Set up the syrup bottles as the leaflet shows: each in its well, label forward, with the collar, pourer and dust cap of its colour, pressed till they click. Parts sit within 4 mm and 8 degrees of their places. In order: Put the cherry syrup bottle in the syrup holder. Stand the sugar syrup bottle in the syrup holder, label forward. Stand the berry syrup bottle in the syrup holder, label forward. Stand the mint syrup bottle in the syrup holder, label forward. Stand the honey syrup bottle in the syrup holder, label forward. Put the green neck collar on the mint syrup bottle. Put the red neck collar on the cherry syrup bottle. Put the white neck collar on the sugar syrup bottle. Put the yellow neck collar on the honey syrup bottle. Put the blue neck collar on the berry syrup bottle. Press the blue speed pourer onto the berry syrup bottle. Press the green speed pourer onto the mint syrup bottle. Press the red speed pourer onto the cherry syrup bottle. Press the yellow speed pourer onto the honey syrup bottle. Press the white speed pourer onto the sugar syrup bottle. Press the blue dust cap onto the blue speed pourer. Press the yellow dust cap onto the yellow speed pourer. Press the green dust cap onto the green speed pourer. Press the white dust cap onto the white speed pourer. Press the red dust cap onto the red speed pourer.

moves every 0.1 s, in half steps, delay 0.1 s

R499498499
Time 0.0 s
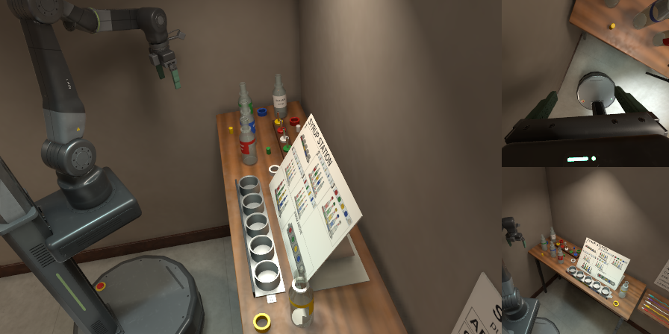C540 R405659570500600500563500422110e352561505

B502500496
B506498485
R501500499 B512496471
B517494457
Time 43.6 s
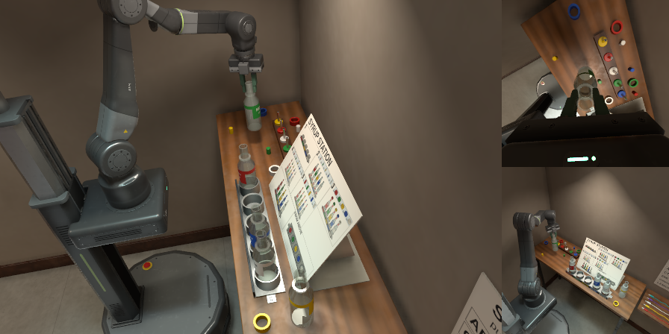C540 R481664544500600500594500466027e407565503

R524470396500570500500
R523470395500572500500
R523468395500572500500
R526468395500574500500
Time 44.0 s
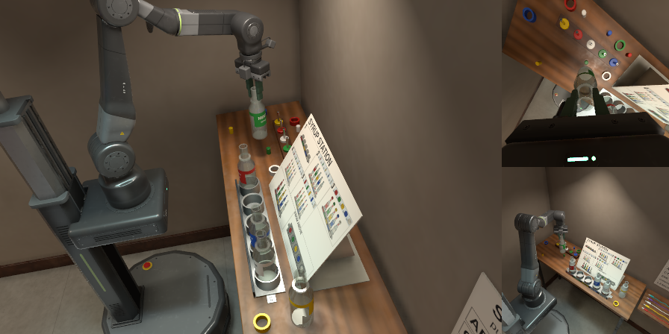C540 R487658522500600500564500423027e405563493

R526468395499574501500
R524470396499574501500
R524470396499574499500
R524468396499574499500
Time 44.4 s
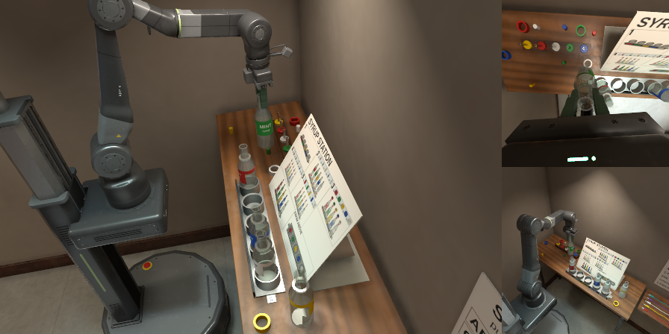C540 R492651499499600500514500401027e406562487

R521468396500574500500
R518468396500572500500
R508468397500570500500
R488464402499568499500
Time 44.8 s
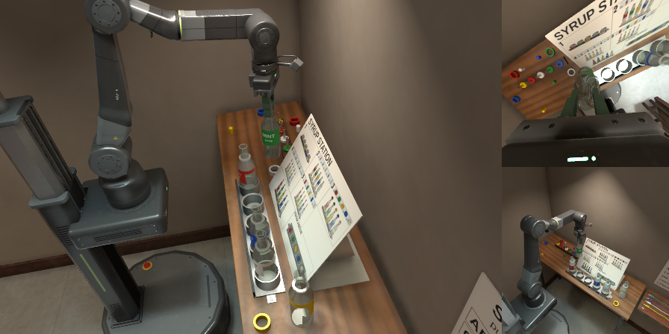C540 R497645477500600501460500408027e407562480

R463462412499566499500
R430472439499562501500
R412494467499558501500
R421538485500554500500
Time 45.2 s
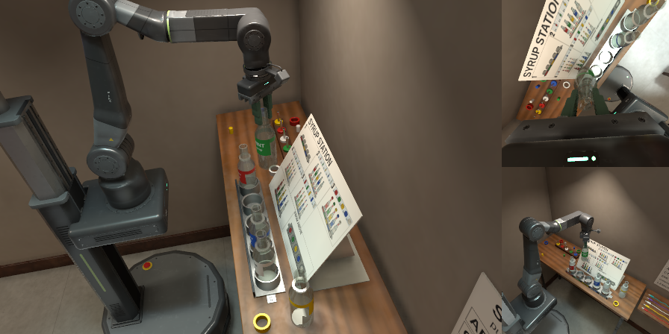C540 R485639460500600500419500441027e396559477

R442576493500552500500
R470600497501546501500
R487602501501540501500
R496590501499528501500
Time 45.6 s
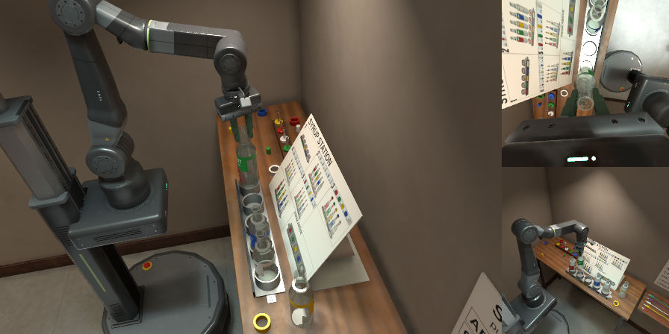C540 R477656459500600500405500469027e396559476

R497566500499516501500
R497536500500508500500
hold
hold
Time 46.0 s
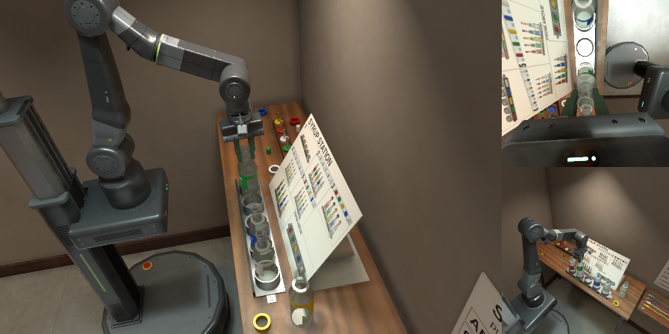C540 R477669459500600500402500481027e400560476

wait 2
R499498501
hold
R498500504
hold
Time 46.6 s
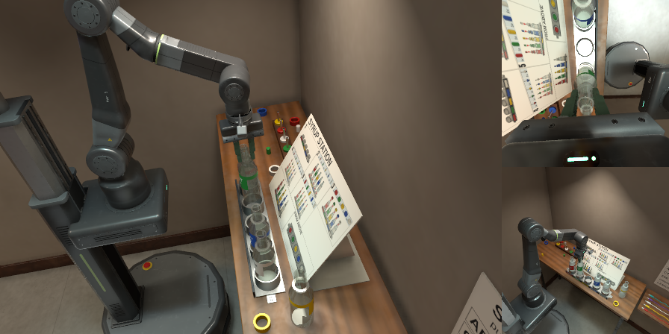C540 R477669460500600500402500480027e400560476

hold
hold
R497504500
R497510500
R497518500
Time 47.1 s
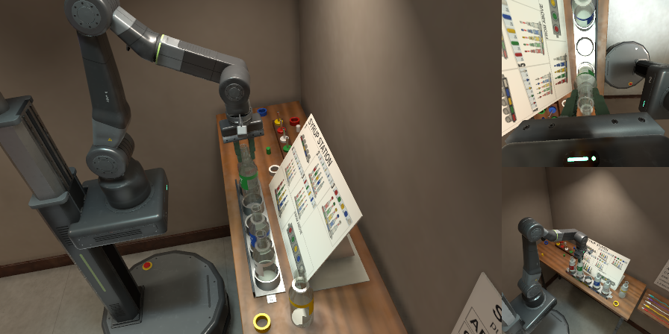C540 R477670460500600500402500480027e401560476

R497524500
R500530500
R499534501
R499534501
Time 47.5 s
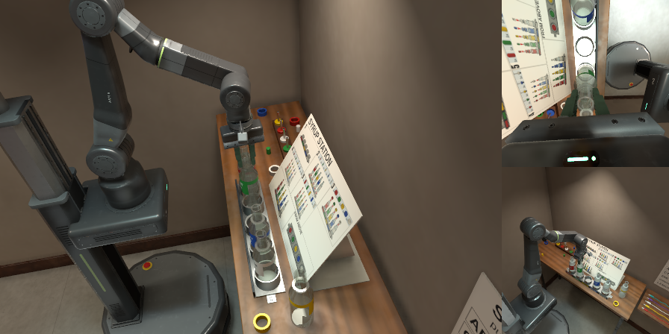C540 R477677460500600500402500480027e405561476

R497530500
R497524500
R497516500
R499506501
